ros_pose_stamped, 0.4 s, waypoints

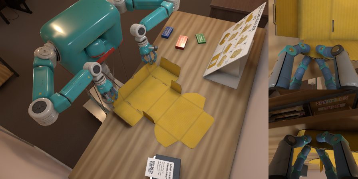R 380 -172 60, 40 -1 -92, 63 73 27, 17, tips 0 -14 123, 17 0 123, 0 16 123, -16 0 123. L 385 162 60, 39 -2 -92, 65 -70 29, 17, tips 0 16 123, 17 0 123, 0 -15 124, -15 0 124. Base. Camera 890 -416 939, -43 34 -83, 75 66 -12
right_pose: {position: {x: 0.3800, y: -0.1721, z: 0.0603}, orientation: {x: 0.363, y: 0.909, z: 0.071, w: 0.191}}
right_gripper: {position: 0.0165}
right_thumb: {thumb_x: 0.0000, thumb_y: -0.0142, thumb_z: 0.1230}
right_index: {index_x: 0.0172, index_y: 0.0000, index_z: 0.1228}
right_middle: {middle_x: 0.0000, middle_y: 0.0158, middle_z: 0.1232}
right_ring: {ring_x: -0.0163, ring_y: 0.0000, ring_z: 0.1230}
left_pose: {position: {x: 0.3846, y: 0.1620, z: 0.0599}, orientation: {x: 0.905, y: 0.376, z: 0.181, w: 0.084}}
left_gripper: {position: 0.0168}
left_thumb: {thumb_x: 0.0000, thumb_y: 0.0157, thumb_z: 0.1230}
left_index: {index_x: 0.0166, index_y: 0.0000, index_z: 0.1234}
left_middle: {middle_x: 0.0000, middle_y: -0.0146, middle_z: 0.1237}
left_ring: {ring_x: -0.0149, ring_y: 0.0000, ring_z: 0.1237}
base: {forward: 0.0000, left: 0.0000, turn_left: 0.000}

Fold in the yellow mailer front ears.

right_pose: {position: {x: 0.3798, y: -0.1728, z: 0.0599}, orientation: {x: 0.364, y: 0.909, z: 0.071, w: 0.191}}
right_gripper: {position: 0.0000}
right_thumb: {thumb_x: 0.0000, thumb_y: -0.0066, thumb_z: 0.1232}
right_index: {index_x: 0.0108, index_y: 0.0000, index_z: 0.1228}
right_middle: {middle_x: 0.0000, middle_y: 0.0084, middle_z: 0.1232}
right_ring: {ring_x: -0.0090, ring_y: 0.0000, ring_z: 0.1232}
left_pose: {position: {x: 0.3848, y: 0.1620, z: 0.0607}, orientation: {x: 0.906, y: 0.372, z: 0.184, w: 0.084}}
left_gripper: {position: 0.0000}
left_thumb: {thumb_x: 0.0000, thumb_y: 0.0077, thumb_z: 0.1232}
left_index: {index_x: 0.0073, index_y: 0.0000, index_z: 0.1234}
left_middle: {middle_x: 0.0000, middle_y: -0.0052, middle_z: 0.1236}
left_ring: {ring_x: -0.0055, ring_y: 0.0000, ring_z: 0.1236}
